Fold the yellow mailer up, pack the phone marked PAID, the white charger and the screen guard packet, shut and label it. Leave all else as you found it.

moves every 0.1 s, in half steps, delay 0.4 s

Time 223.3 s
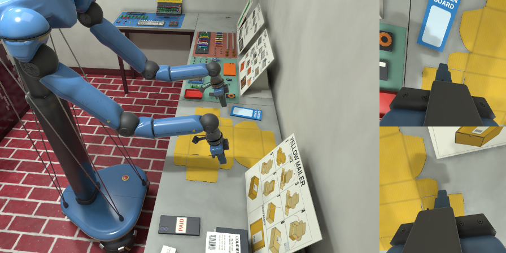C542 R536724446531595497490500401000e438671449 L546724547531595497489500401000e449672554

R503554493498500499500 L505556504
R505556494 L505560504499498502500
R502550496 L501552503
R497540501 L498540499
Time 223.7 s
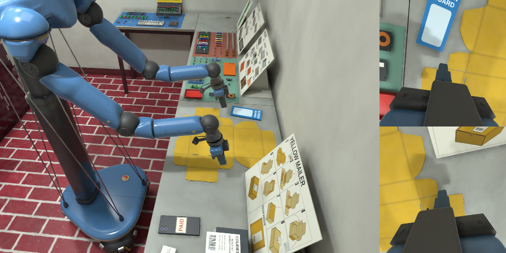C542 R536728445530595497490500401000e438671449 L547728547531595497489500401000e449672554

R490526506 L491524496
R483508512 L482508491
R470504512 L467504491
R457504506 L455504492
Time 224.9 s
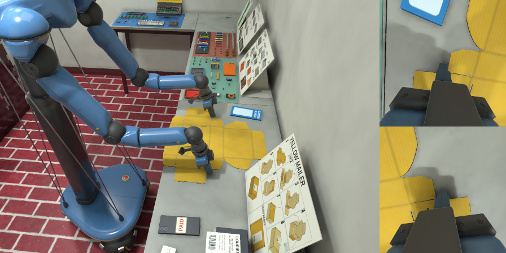C542 R517740444532595497490500401000e418685449 L528740544531595497490500400000e430685554

R450504494 L452504494
R465504494 L466504497
R484502492 L485502499
R501496489 L502496505
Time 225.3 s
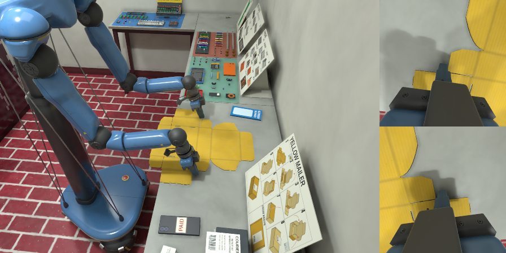C542 R503740443532595497490500401000e404691449 L513740542532595497490500400000e416691554

R509480495 L509482504496502498500
R508456511499500502540 L509464500488502492500
R501450554501490494540 L512466494474504494500
R494460606503472484540 L519478493458508500500
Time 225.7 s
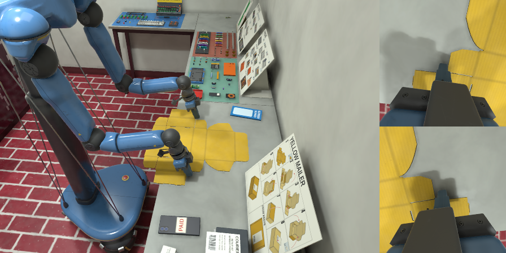C542 R499740441531595497490500401000e401692449 L510740542530595497490500401000e413692555

R477480635505458476540 L524488492448510506500
R458498642506456474540 L525490490444510506500
R443508641506456474540 L529492490441508507500
R437510641509456473540 L532494489438506513500
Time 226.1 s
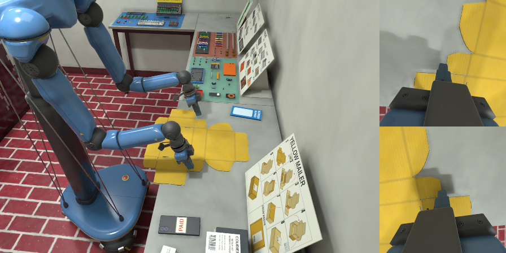C542 R499731453537593501499501400012e399692451 L513734541533592478486481403000e414691557

R441510627508460475539 L531496491441504516500
R451508607505466480500 L527498495447498517500
R458508593506470483500 L526500497453496520500
R470506568506478487500 L519500498466498515500
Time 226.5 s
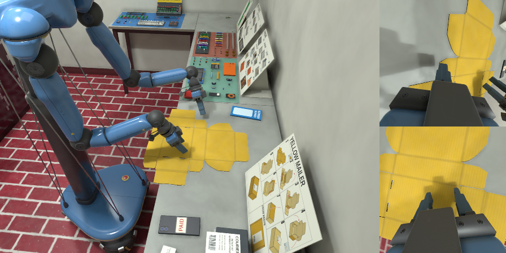C542 R488731483551584519532502405069e382695452 L519733539525575438483440421000e426687563

R484504534503488495500 L507498499483498507500
R492502512 L500502500496498505500
R496500503
hold
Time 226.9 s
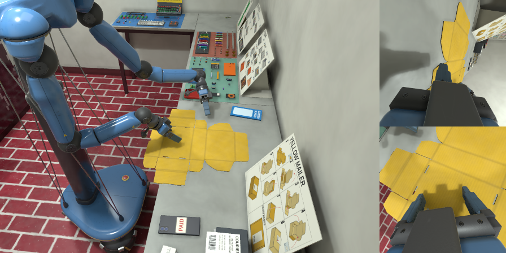C542 R479733503555576533552500414094e374695450 L525732538518552416493416447000e440678570

L498500499
hold
hold
R501508503501500498500 L503500504
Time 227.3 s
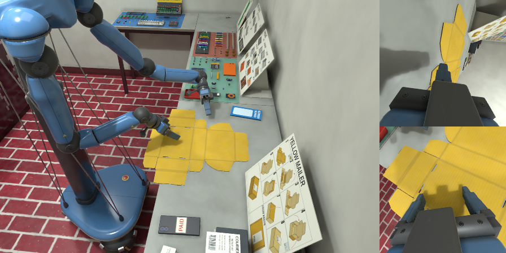C542 R478733505555576535553500416094e374695450 L525732538518550415495414448000e441677570

R501522507 L506500505
R499528506 L505498504
R499524502
R498516499496500498500
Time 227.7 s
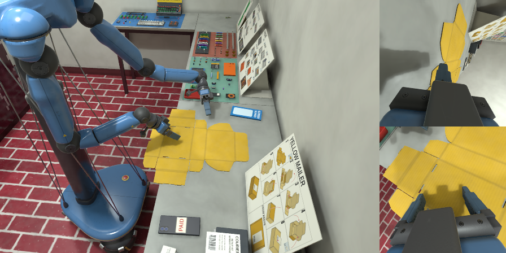C542 R478734505556575535554500416094e374695450 L525733538518550415495415448000e441677571

R498510499491500496500 L500500500
R498510499486502493500
R498510499480502490500
R500510500481502489500
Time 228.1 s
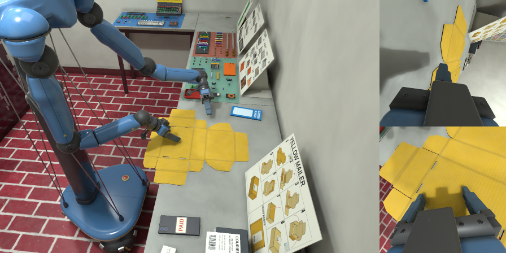C542 R478738506556575535554499416094e374695450 L526732539518550415495415448000e442676571

R500510500481504489500
R500510500486504493500 L504504482496500500500
L507510459493500501500
R503512499 L508514446491500500500
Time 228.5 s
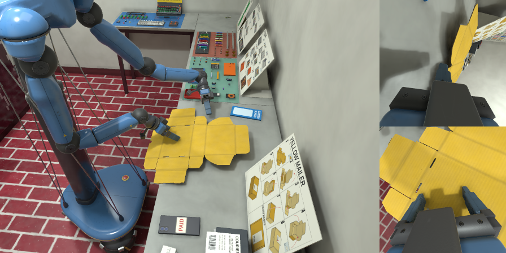C542 R478738506563573526552485416094e373695449 L526732539518550415495415448000e442676571

L507514444491498500500
L506514445491498500500
L506512445491500500500
R504514497504498506500 L507510463493500501500
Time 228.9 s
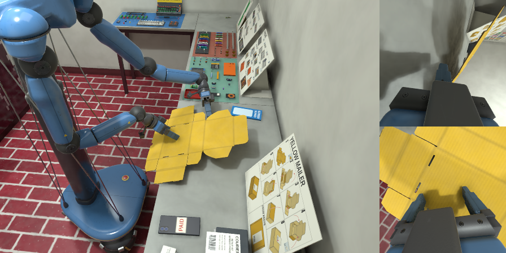C542 R477737506566572521549479416094e373695449 L527734531518546413495412452000e445675569

R504516497512496512500 L504506487
R504518497517496515500 L501502498
R502520496519498516500
R502522496515498514500 L500492500497500501500
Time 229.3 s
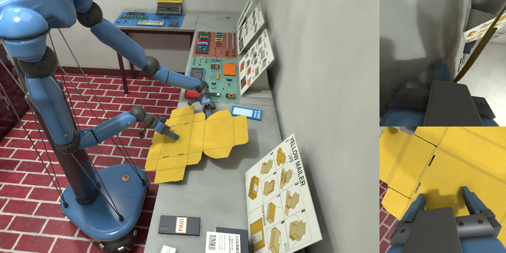C542 R478738506565573523550481416094e373695449 L528736521518541410495409458000e450671565

R501524498514500513500 L497482501495504502500
R501524498509500509500 L488464501488510488500
R499524497505500507500 L478444500482514469500
L457438502483522476500
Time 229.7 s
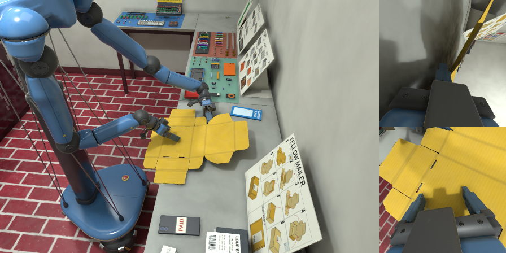C542 R478738506557575534554498416094e374695449 L527736520518540410496409459000e449671565

L438436504488532497500
L424448501498530513500
L410466497509522522500
L409488492518506518500
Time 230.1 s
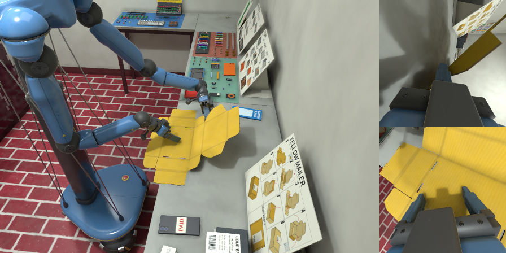C542 R478738506557574536553500415093e374695450 L521726521513529405478407469000e441677566

L419512488526488506500
L434532490528478498500
L453540497521476493500
L468538502512482493500
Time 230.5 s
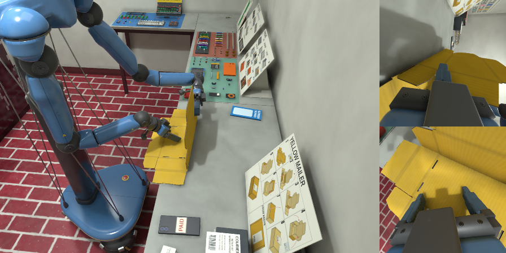C542 R479738506557574536553500415094e373695449 L504718521496535406483407466000e428686564

L479532503506492496500
L489522499501500503500
R497524501 L506502496496510509500
L527486495489518513500
